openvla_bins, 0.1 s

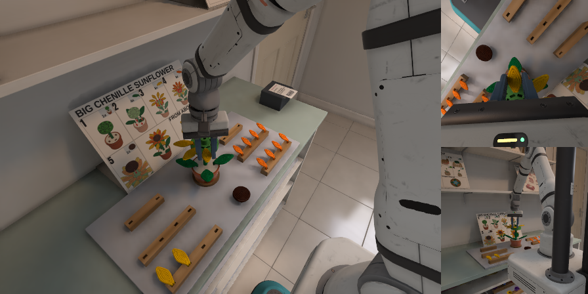R -38 20 622, 0 78 63, -99 9 -11, 27. Base. Camera 644, 2 -70 -71

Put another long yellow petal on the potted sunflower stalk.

128 128 128 128 128 128 0 128 128 128
